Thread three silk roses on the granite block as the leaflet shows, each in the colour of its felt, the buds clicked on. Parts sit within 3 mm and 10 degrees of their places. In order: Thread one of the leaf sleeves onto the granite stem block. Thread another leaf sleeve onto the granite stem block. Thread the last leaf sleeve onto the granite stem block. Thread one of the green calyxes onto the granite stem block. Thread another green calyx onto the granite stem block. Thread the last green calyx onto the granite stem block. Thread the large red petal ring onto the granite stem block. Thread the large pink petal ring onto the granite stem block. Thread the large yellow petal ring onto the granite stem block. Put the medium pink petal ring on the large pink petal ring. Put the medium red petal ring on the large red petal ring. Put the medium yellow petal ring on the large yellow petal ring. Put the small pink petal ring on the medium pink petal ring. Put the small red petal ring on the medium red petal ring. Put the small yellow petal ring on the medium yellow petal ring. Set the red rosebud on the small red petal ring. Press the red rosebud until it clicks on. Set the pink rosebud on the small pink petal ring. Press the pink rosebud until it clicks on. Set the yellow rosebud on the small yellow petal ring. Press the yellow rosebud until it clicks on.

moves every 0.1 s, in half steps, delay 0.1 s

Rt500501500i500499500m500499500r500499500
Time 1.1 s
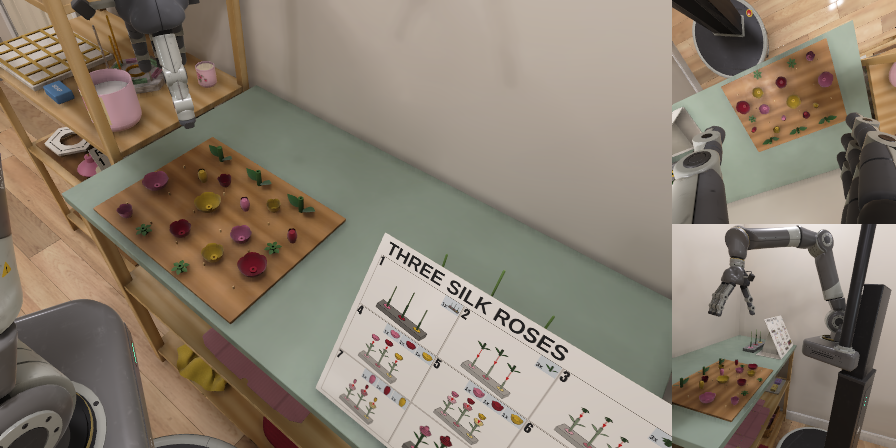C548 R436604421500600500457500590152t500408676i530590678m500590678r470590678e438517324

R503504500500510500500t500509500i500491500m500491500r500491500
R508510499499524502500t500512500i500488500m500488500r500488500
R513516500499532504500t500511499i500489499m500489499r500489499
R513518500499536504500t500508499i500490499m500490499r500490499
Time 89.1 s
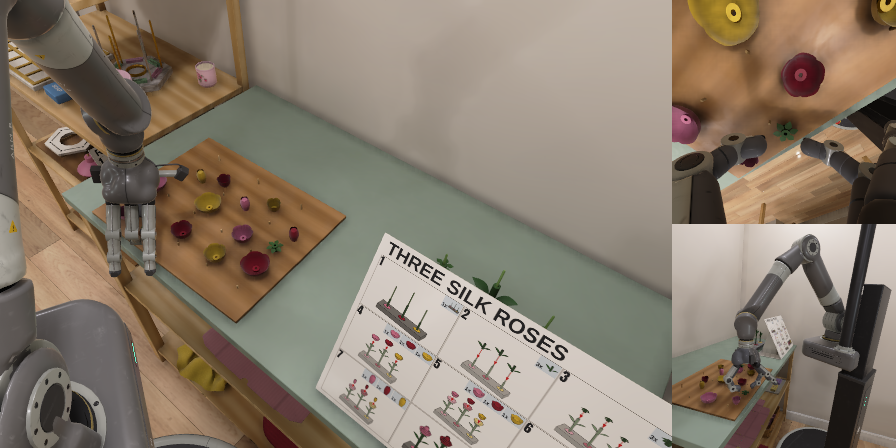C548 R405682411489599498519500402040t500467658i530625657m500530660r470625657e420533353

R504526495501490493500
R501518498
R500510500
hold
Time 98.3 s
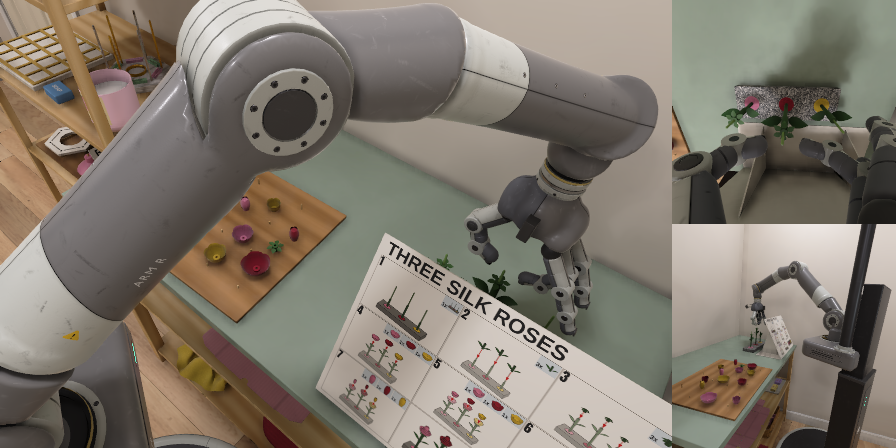C548 R569640358492600497576504435038t500468657i530613666m500529660r470615665e488542323

R475452568503508497500t500500501i500506495m500501501r500504496
R466472584501510496500i500504497r500505496
R457492589501510496500r500505496
R448502590504508495500
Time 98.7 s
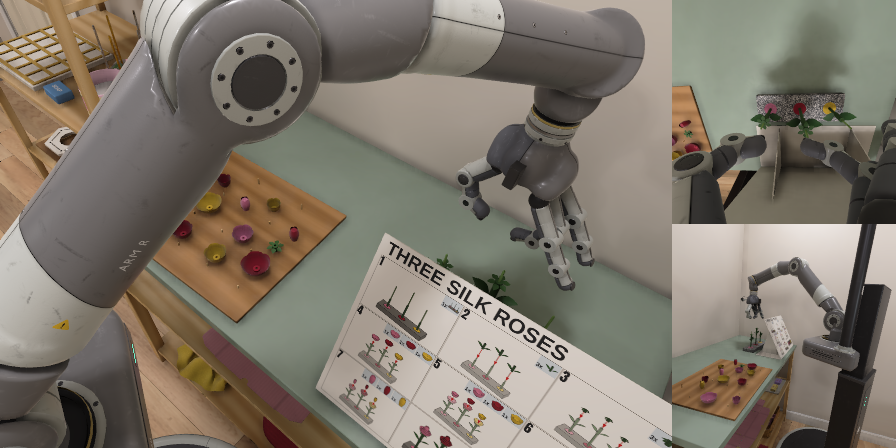C548 R564629371495600499572503431040t500467658i530623658m500530660r470620661e482539327

R441512583504508495500r500503497
R437518578504510495500
R433524571502510494500
R428526565502508494500
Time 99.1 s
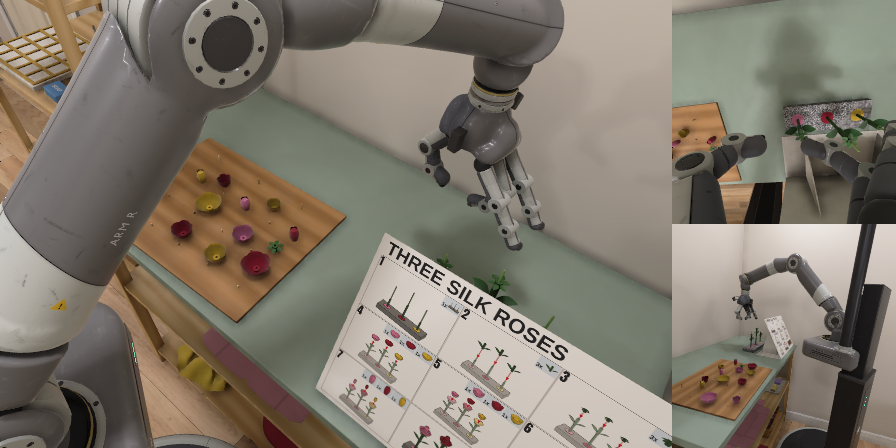C548 R551631390499600502567502426040t500467658i530625657m500531660r470624657e475536333

R421530557504508495500e464484512
R418534549503508497500
R416536542501510496500
R411540535502510494500
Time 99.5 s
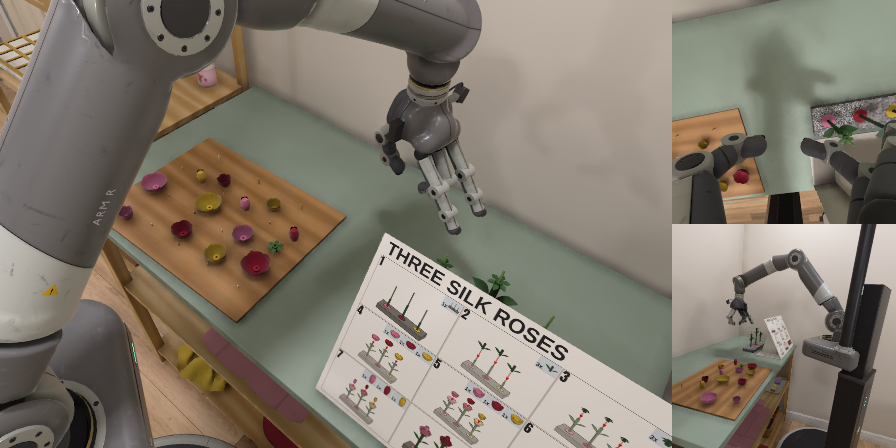C548 R534638403503600503562501422040t500467658i530625657m500531660r470625657e466533337

R410540527502508494500
R409542518502508494500
R410544511501510496500
R408546504501510496500
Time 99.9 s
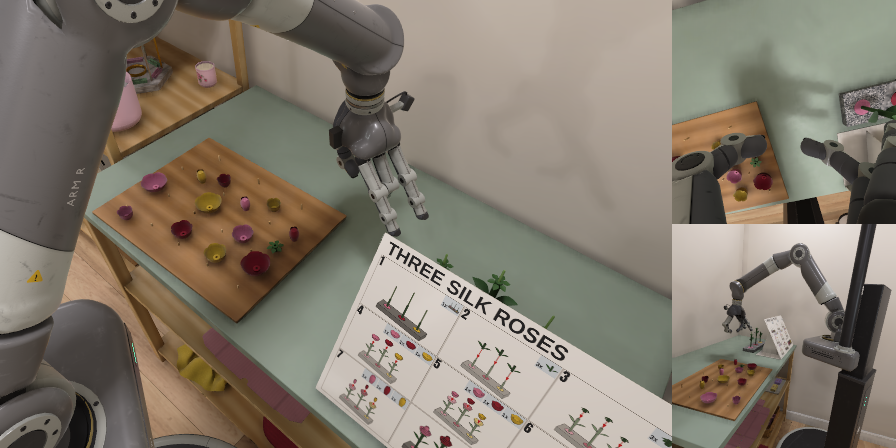C548 R514647409508600505556500417040t500467658i530625657m500531660r470625657e455529339

R409546497501508496500
R411546491501508496500
R413550485502510494500
R416554482502510494500
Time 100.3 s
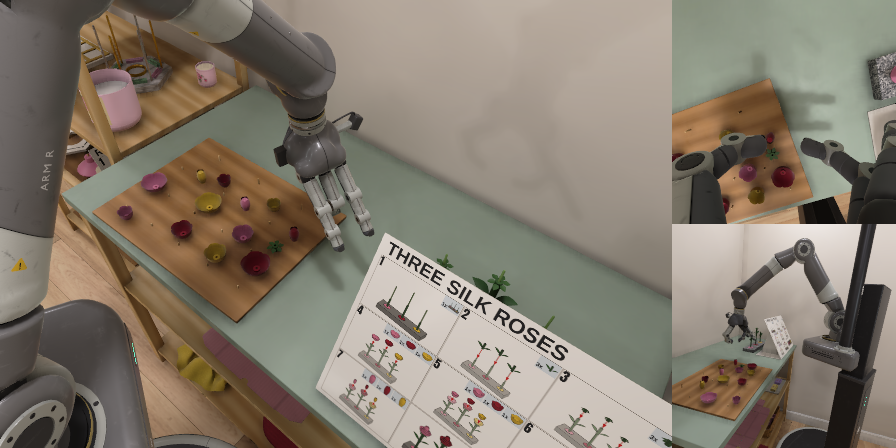C548 R494658409511599505550499413040t500467658i530625657m500531660r470625657e446527340

R424558478501508496500
R436560477500508497500
R457554483500506497500
R476542491500504497500
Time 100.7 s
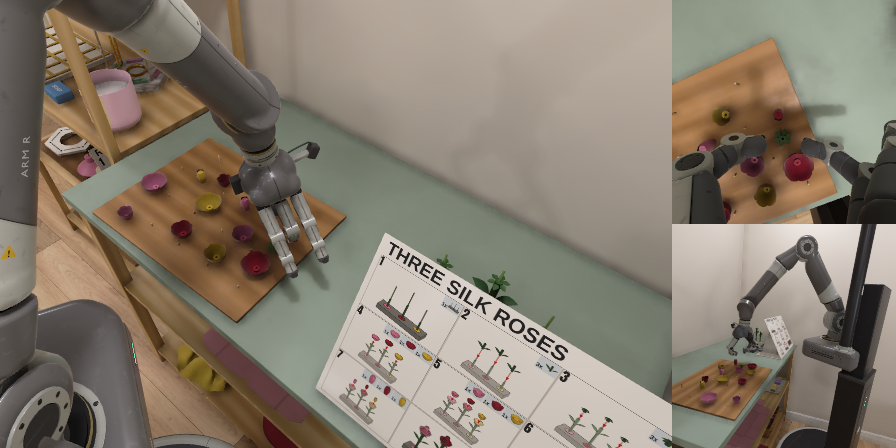C548 R477670404515599505544498410040t500467658i530625657m500531660r470625657e437527344

R491524495
hold
R498500499
hold
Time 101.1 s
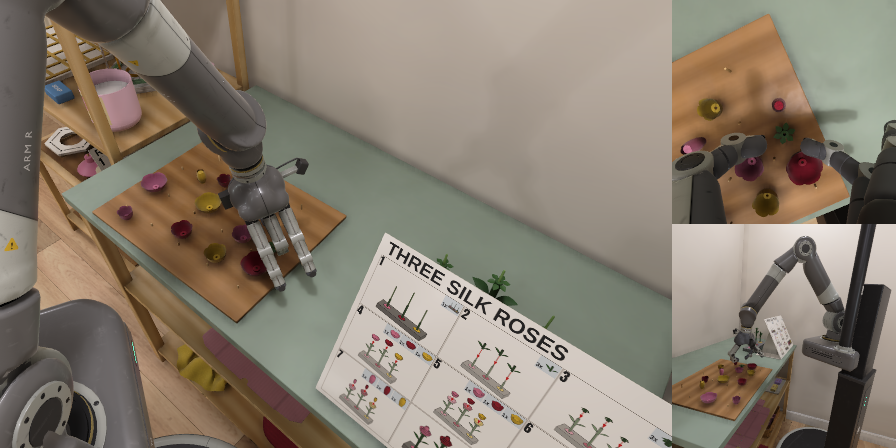C548 R474676403517598505542497409040t500467658i530625657m500531660r470625657e435529347

R500500500
hold
R501510498
R504528498
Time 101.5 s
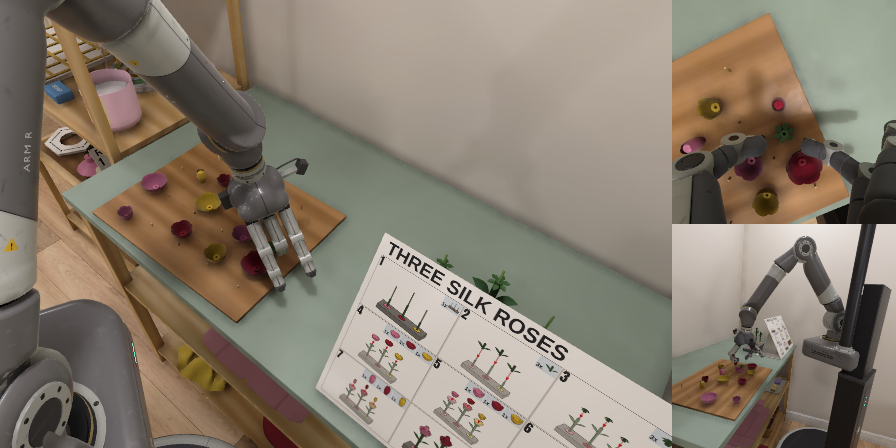C548 R474676403517598505542497409040t500467658i530625657m500531660r470625657e435529347

R504540498
R503538500
R501530498
R501522498
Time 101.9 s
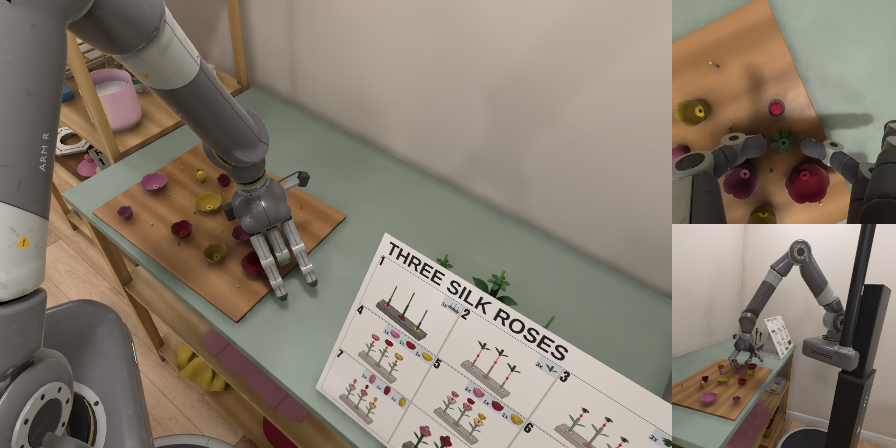C548 R475685403517599505542497409040t500467658i530625657m500531660r470625657e436533352

R501514498
hold
hold
Rt500500501m500499500
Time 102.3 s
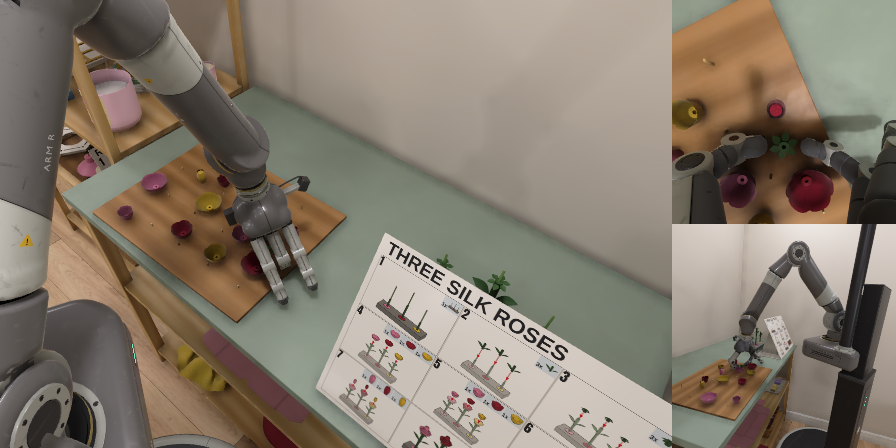C548 R475687403517598505542498409040t500468657i530625657m500530660r470625657e437535354

Rt500505500m500495500
R501500498
Rm500495500
Rt500503500m500495500
Rm500495500
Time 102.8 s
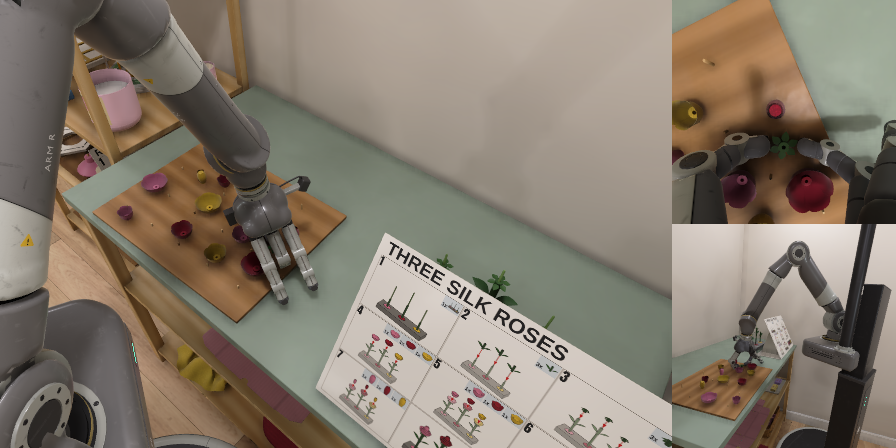C548 R475687403516599505542497409031t500471657i530625657m500526660r470625657e437535354

Rt500503500m500495500
Rt500503500m500495500
Rt500499500m500499499
Rt500501499i500495504m500496498r500495504
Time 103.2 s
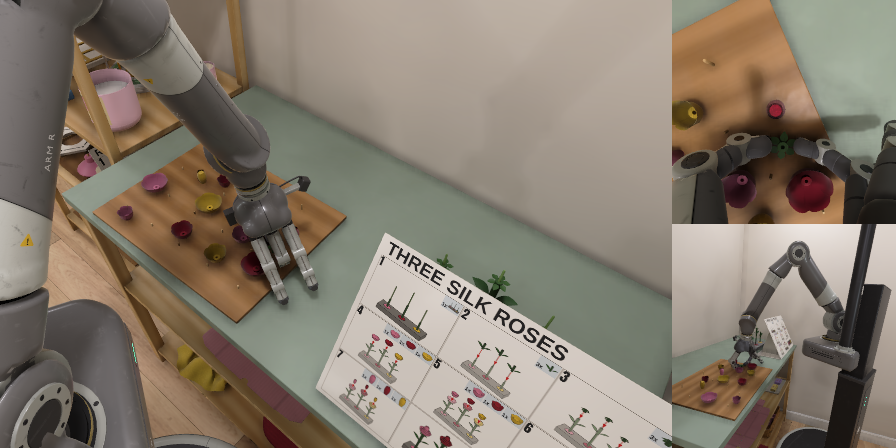C548 R475686403517599505542497409025t500473658i530625657m500522661r470625657e437535354

Ri500493506m500496497r500493506
Rt500503499i500493506m500495498r500493506
Ri500492506r500492506
R500498500i500492506r500492506
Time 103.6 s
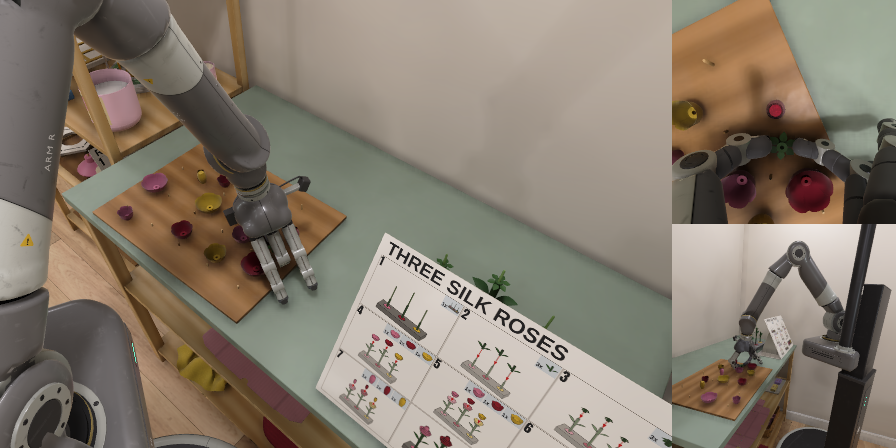C548 R475687403517599505542497409024t500473657i530619662m500521659r470619662e437535354

R500486500t500503499i500492506r500492506
R503470500i500492505r500492505
R515446504501490498500i500493504r500492505e511472462
R532430508500482500500
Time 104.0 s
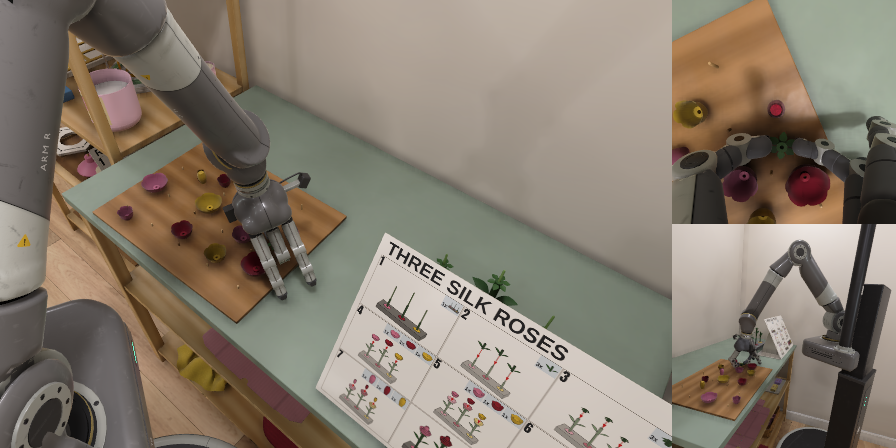C548 R475683403517598505542497409024t500473658i530610669m500520659r470610669e436533352

R556426511502478501500i500495503m500495499r500494503
R571432512502476501500t500504499i500495503
R579440511499474502500
R584446508499474502500
